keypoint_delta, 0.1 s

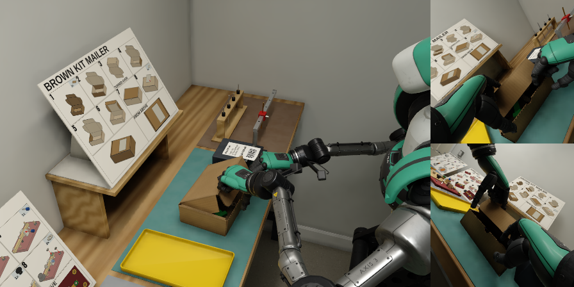R 123 802 959, -61 79 -10, -77 -62 -16, 17, tips 15 24 125, 15 69 126, 6 43 75, -10 41 66, -21 39 60. L 53 754 868, -23 93 28, 60 37 -71, 64, tips 15 6 124, 15 -102 125, 6 -43 75, -10 -41 66, -21 -39 59. Base. Camera 871, 0 56 83, 100 -1 0

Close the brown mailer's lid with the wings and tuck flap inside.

R506512496482490507480479512t500500500i499503500m499500500r500500500l500500500 L501502500498498503503502497t500500500i501506502m500500500r500500500l500500500
